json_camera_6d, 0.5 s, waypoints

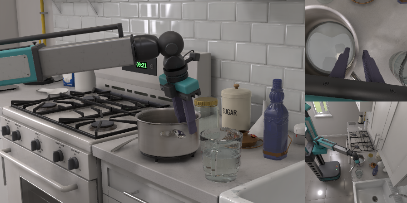R 105 76 1447, 21 87 45, 58 26 -77, 34. Camera 497, -2 -98 -22
{"arm": {"position": [0.105, 0.076, 1.447], "rotation": [0.784, -0.426, 0.452, 0.584, 0.262, -0.768], "gripper": 0.034}}

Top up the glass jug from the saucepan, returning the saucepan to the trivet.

{"arm": {"position": [0.086, -0.007, 1.404], "rotation": [0.784, -0.425, 0.452, 0.584, 0.262, -0.768], "gripper": 0.034}}
